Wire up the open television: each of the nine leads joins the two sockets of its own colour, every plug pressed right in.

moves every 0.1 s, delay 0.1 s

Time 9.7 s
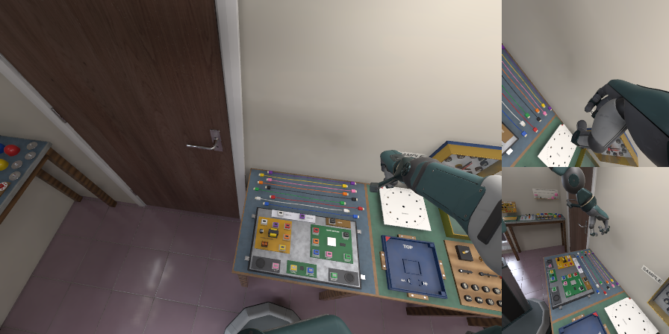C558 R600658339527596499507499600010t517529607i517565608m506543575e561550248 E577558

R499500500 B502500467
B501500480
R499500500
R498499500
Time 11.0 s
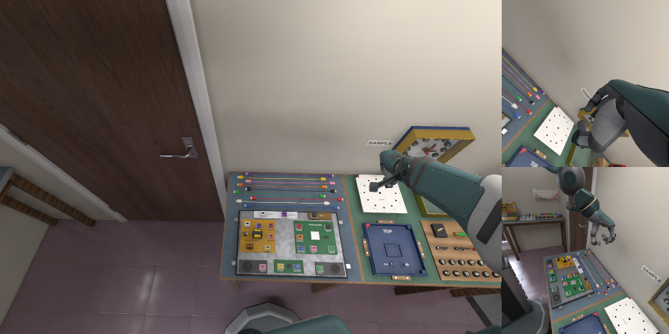C558 R600658339527596499507499600010t517529607i517565608m506543575e560550249 E577558

R500507500e500507500
R500512500e500513499
R500516499e499517499
R500519500e500519500
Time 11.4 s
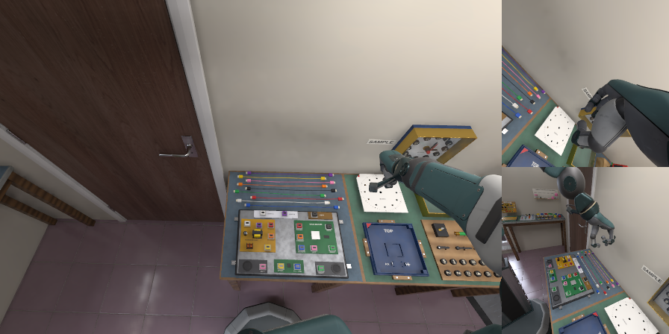C558 R600658339527596499507499600010t517529607i517565608m506543575e560550249 E577558

R500523500e501522501
R500527500e501524502
R500526500e501523502
R500521499e500521500
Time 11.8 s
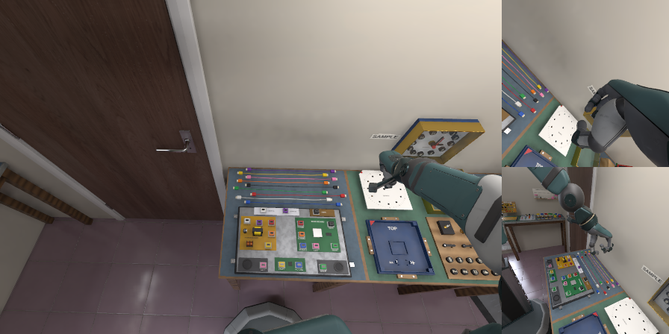C558 R600660339527596499507499600010t517529607i517565608m506543575e561552250 E577558

R500520499e500521499
R500521500e500522500
R500520500e500521500
R500520500e500520500
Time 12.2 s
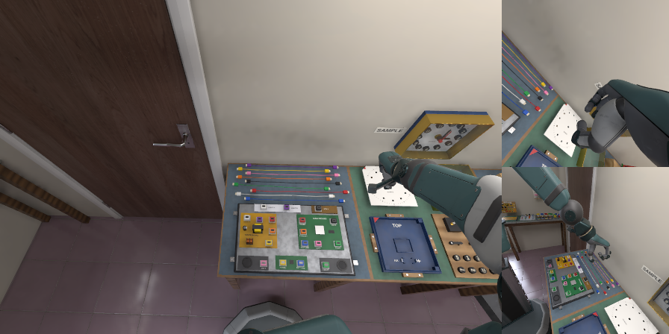C558 R600660339527596499507499600010t517529607i517565608m506543575e561551250 E577558

R500520500e500520500
R500520500e500520500
R500519500e500520499
R500520500e500521499
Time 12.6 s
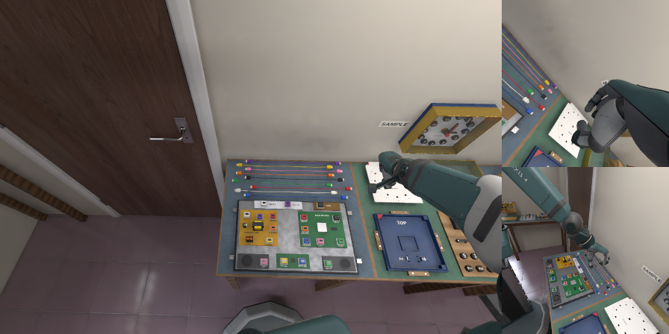C558 R600660339527596499507499600010t517529607i517565608m506543575e561551250 E577558

R500522499e500522500
R500521499e500521500
R500521500e500521500
R500521500e500521500
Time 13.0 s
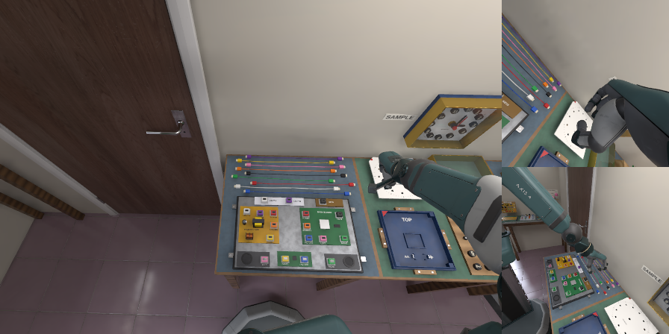C558 R600660339527596499507499600010t517529607i517565608m506543575e561551250 E577558

R500520500e500521500
R500519500e500520499
R500521500e500521500
R500522499e500521500
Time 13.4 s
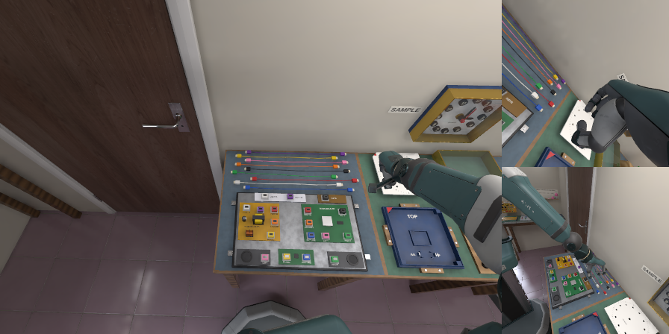C558 R600660339527596499507499600010t517529607i517565608m506543575e560551249 E577558

R500521500e500521500
R500520500e500521500
R500520500e500521500
R500520500e500520499
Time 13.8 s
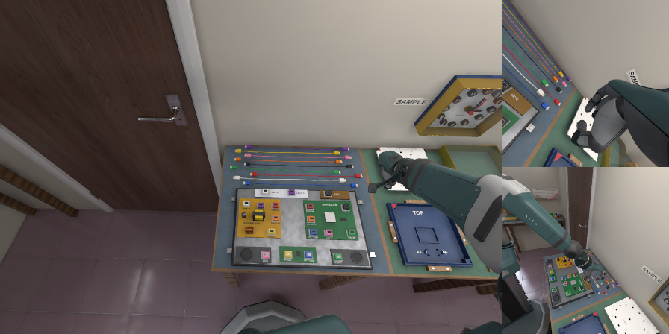C558 R600660339527596499507499600010t517529607i517565608m506543575e561551250 E577558

R500517500e499519498
R500513499e499517497
R500509499e499512498
R500505500
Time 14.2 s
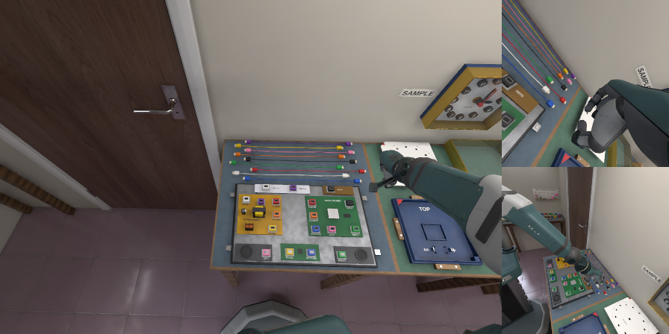C558 R600658339527596499507499600010t517529607i517565608m506543575e560550249 E577558

hold
hold
hold
R497505505501499500500t500498500i500502500
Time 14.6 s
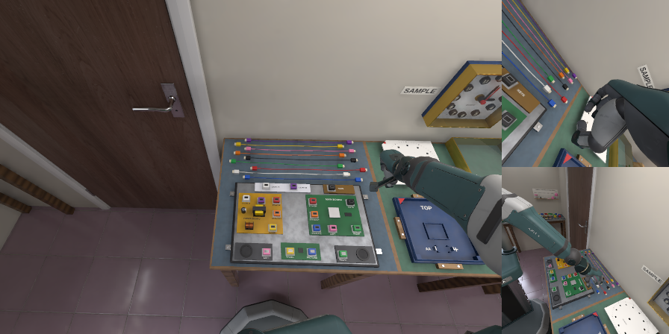C558 R600658339527596499507499600010t517529607i517565608m506543575e560550249 E577558

R494510511502499499500t498487502i498514501
R492514517503498499500t497482510i497522514
R491515520504498499500t498480514i498518514
R490517521504498499500t499487512
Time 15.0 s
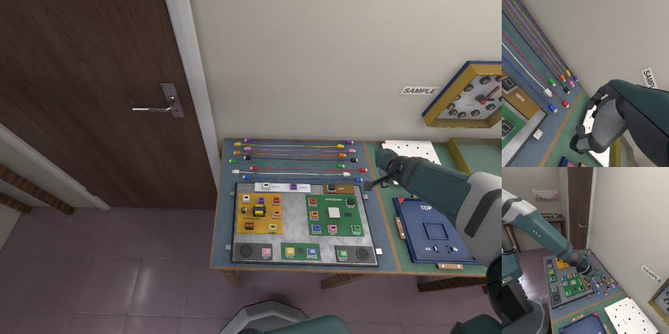C558 R598662344528596502505497600026t516519610i516577612m506543575e560553252 E577558

R489517521504498499500i501503503
R489517521505497499500
R490517521505498499500t500499501i500502501
R490517521504498499500
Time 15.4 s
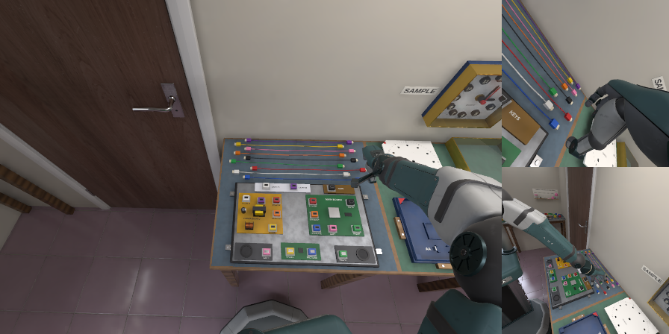C558 R593670354529595509502490599045t515506622i515588622m506543575e560562261 E577558

R490518521504498499500t500499500
R492521516504498499500
R494524509
R497522504
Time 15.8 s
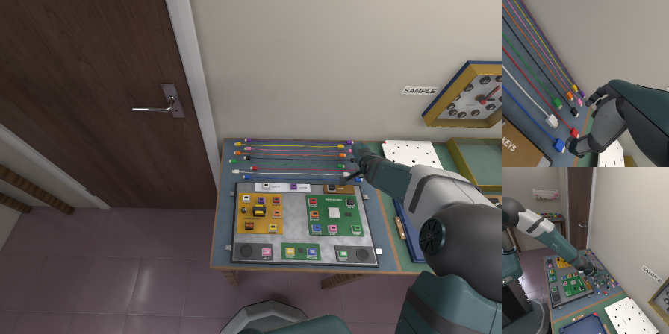C558 R590677361529594514499485599046t515505622i515589623m506543575e560568265 E577558

R499517501
R502511499t499500500
R505506498500501500500
R510503497500502500500
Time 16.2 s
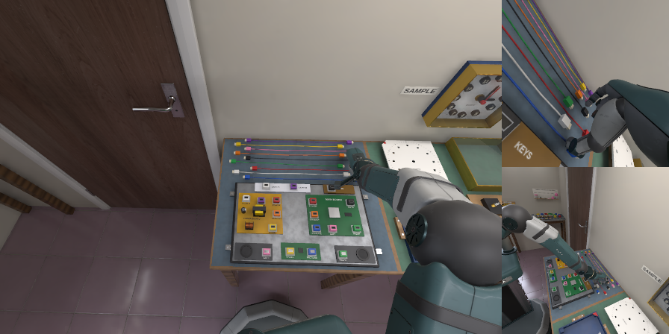C558 R590684362530594515499485599046t515505622i515589623m506543575e560573269 E577558

R514500496500502500500t499501498i500496495
R513495497500502500500t501508491i501488484
R509490497t502511485i501489485
R505489495498501500500t502511487i501490490
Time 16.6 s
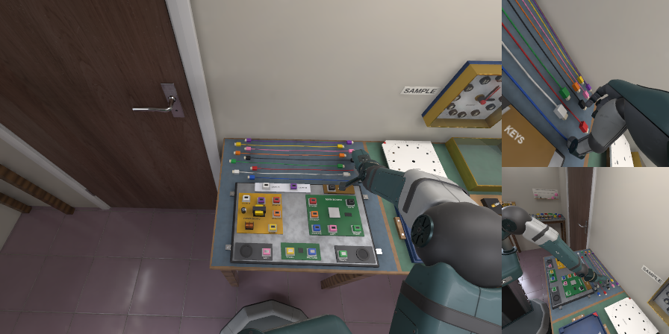C558 R595683361530594514502485599036t515510618i516579613m506543575e562572267 E577558

R503492491496501501500t501509492i501491498
R504495489495501501500t500509497i501489500
R504497488494501501500t501511499i501495500
R505497488494501501500t501507500i501498500
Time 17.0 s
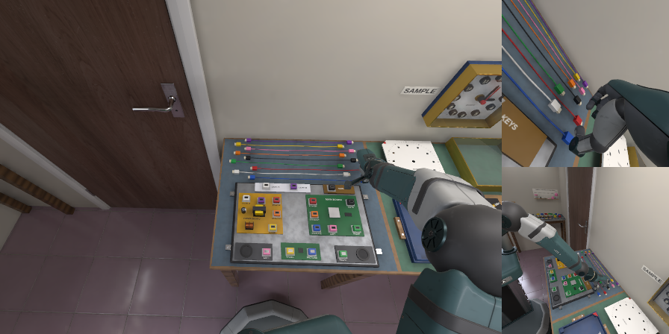C558 R596681358529595509503489599021t517521607i517570608m506543575e563570266 E577558

R505498487494501501500t500502498i501495497m500500499
R504499488495501501500t500496500i500497500m500501500
R503499491496501501500t500500499
Rt501502500
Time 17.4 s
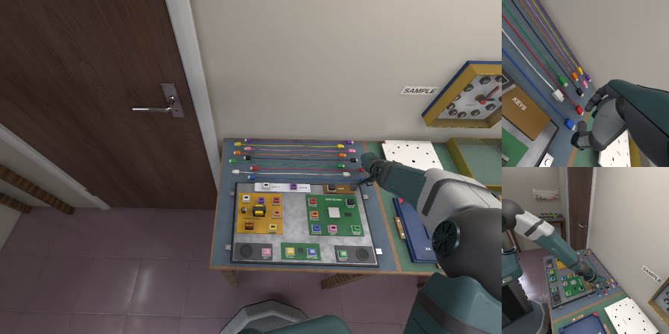C558 R598680352527596501504498600014t517525606i518565607m506543574e564567263 E577558

R501499499499500500500t500502499i500497499
Rt501510497i502489495m500500497
Rt500501501i500501500m500499500
R500501500t500500501i499503501
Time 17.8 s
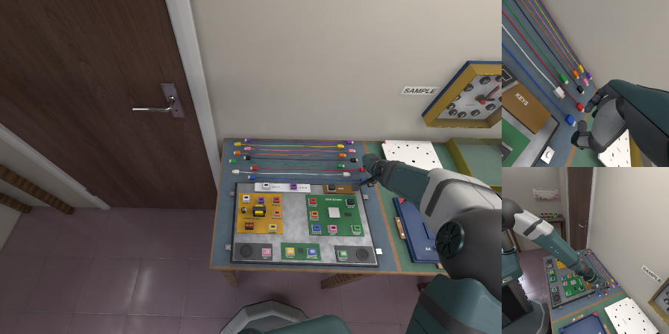C558 R599680351527596499504500600009t517529605i518562606m506544574e564567263 E577558

R500507500500498498500m500500502
R500515500500496497500
R500521500500497497500
R500522500500498498500
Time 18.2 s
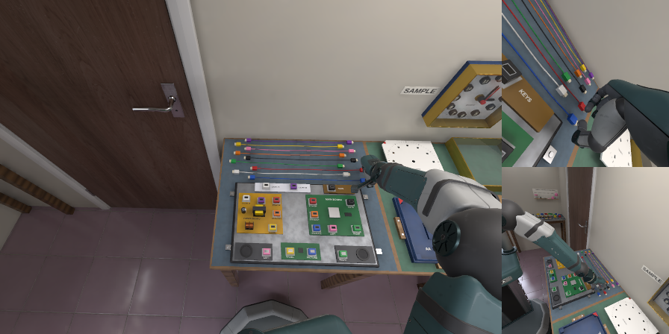C558 R599683351529596500501500600010t517529606i518564607m506543574e564569264 E577558

R500518500
R500513500500499499500
R500508500
R500505500
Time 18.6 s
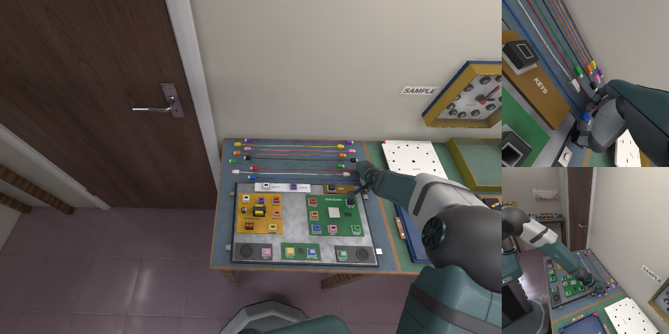C558 R599690351531595501499500600010t517529606i518565607m506544575e565574267 E577558

R500505499i500501501
hold
Rt500500501
hold
Rt500504501i500497502
Ri500496501
Rt500505500
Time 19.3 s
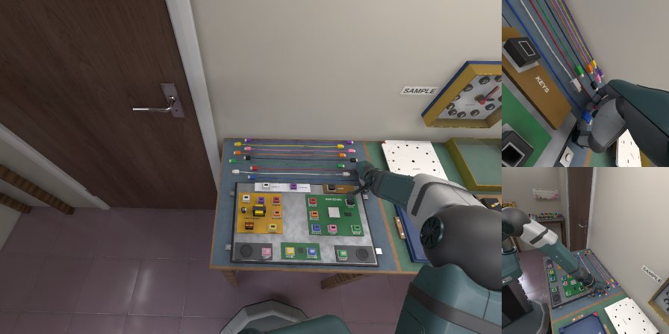C558 R599691352531595501499499600009t517529606i518564607m506543575e565574268 E577558

Ri501496501
Ri501496501
hold
Rt501497500i499500500
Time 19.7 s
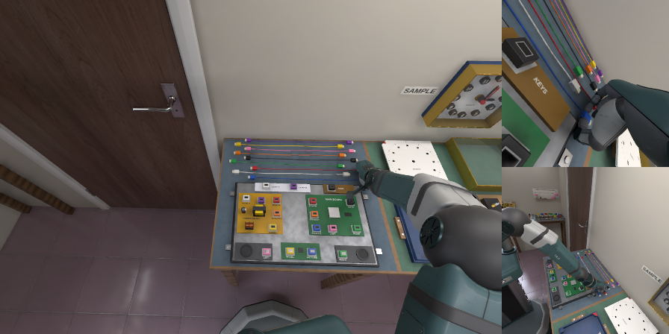C558 R599690352531595502499499600004t517534606i518562607m506543575e565574268 E577558

Rt501507496i501492496m500500498
Rt502516490i503484490m500500497
Rt504523486i505478486m500500497
Rm500500497
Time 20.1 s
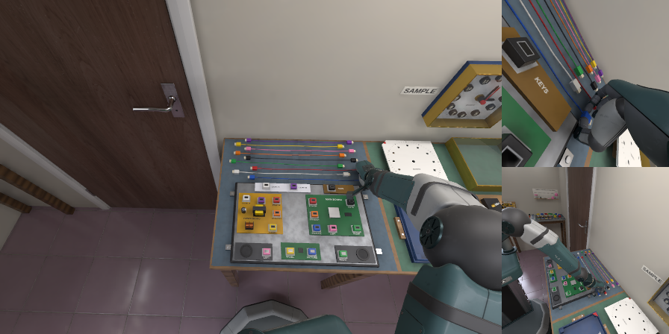C558 R599691352531595502499499600002t518535605i518560606m506544573e565574268 E577558

Rt503522486m500500497
Rm500500497
Rm500500497
Rm500500497
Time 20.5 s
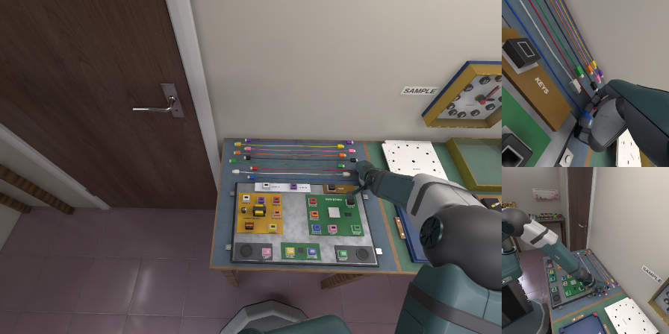C558 R599691352531595501499499600002t518535606i518560607m506544568e565574268 E577558

hold
R500503498m500500497
R500498498
R499492498
R496481498501502502500t503520486i505479486m500501498
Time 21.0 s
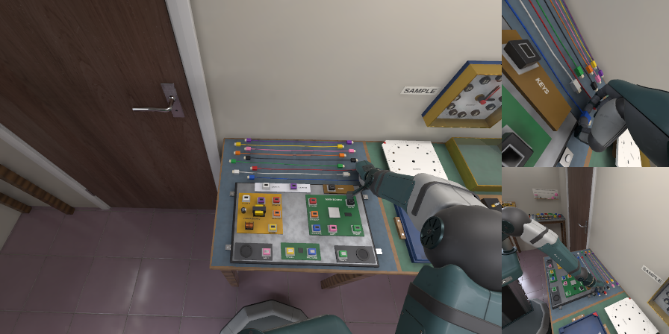C558 R599690351531595501499500600002t518535606i518560607m506544565e565574267 E577558

R492472499503506505500t502517488i504482489m500501497
R488467498506511509500t501513491i503486492
R485466498509516513500t500509494i502490495m500501498
R486472497512522518500
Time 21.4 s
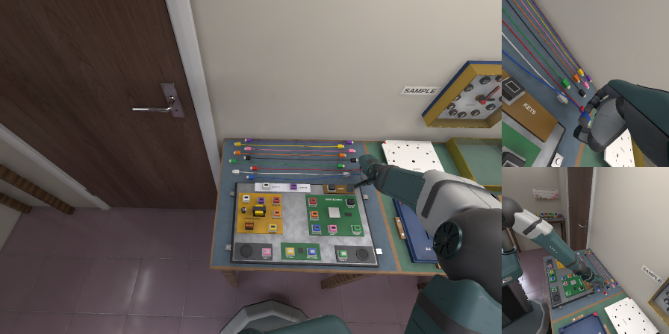C558 R594678351522598504510494599002t519535606i518560607m506545562e563566263 E577558

R489482496514526522500
R491489495515528524500t500511494i502489494m500500501
R492492494517528526500
R492493494518529527500
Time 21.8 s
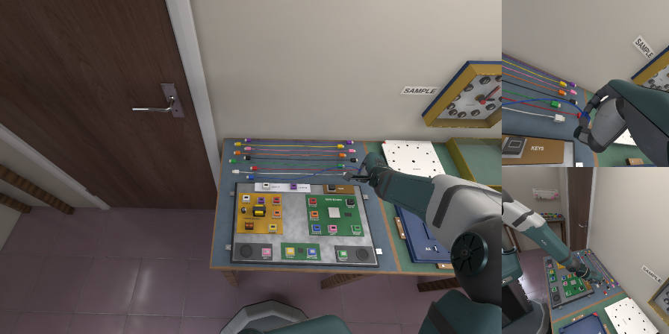C558 R588671350494597522550484585003t518535606i518559607m506545562e560559258 E577558

R491495493517528528500
R491496494517526528500
R491496495517523527500
R493496496513518522500t501510495i502490495
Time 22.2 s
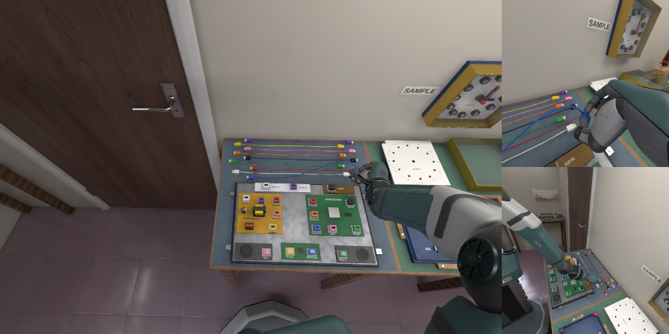C558 R584668348472580552583494555003t518535606i518559607m506545562e559556256 E577558

R495498497509512515500
R498499498505506508500
R499500499
hold
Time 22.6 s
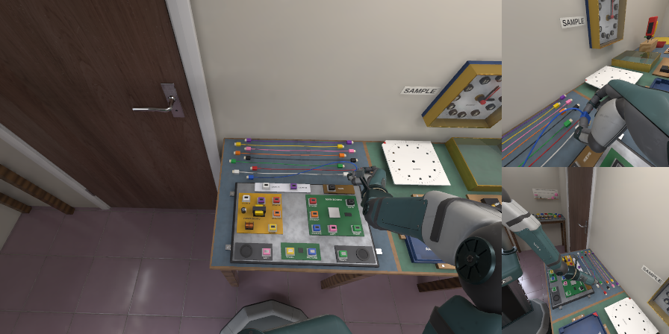C558 R582666348466567566591505541003t518534606i518559607m506545562e559556256 E577558

hold
B498500498
B490500494
B479500486
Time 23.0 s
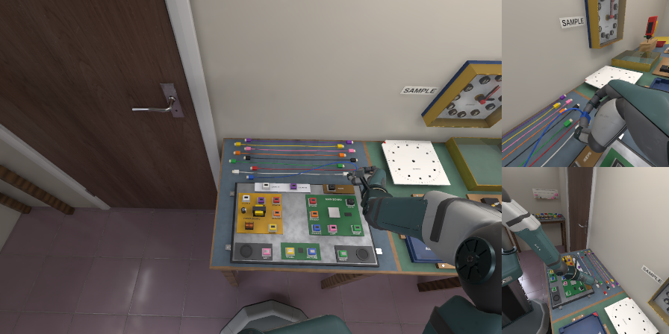C558 R582667348466568566591505541003t518534606i518559607m506545562e559556256 E577558

B468501479
R499499499 B459501472
R501500499 B450501468
B443502463
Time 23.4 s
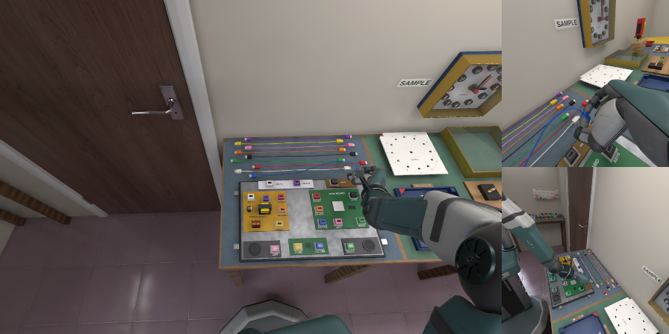C558 R582667348466568566591505541003t518534606i518559607m506545562e560556257 E577558

B437502458
B434503456
B432503455
B432503455
